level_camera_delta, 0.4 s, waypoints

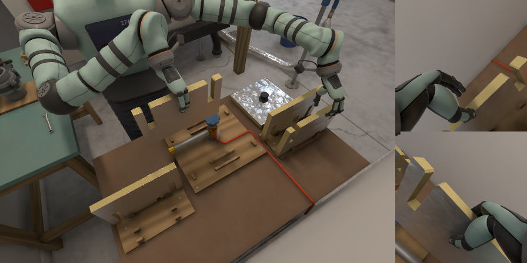R -73 421 396, 0 100 -1, 49 -1 -87, 17, tips 12 24 105, 17 54 106, 3 54 106. L 377 525 446, 0 100 0, -49 0 87, 36, tips 12 -15 105, 18 -64 106, 4 -64 105. Base. Camera 725, -5 81 58, 100 6 0

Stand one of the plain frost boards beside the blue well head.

R536527613501500500485t500503499i501499499m500499499 L500499500500500500499t500500500i500500500m500500500
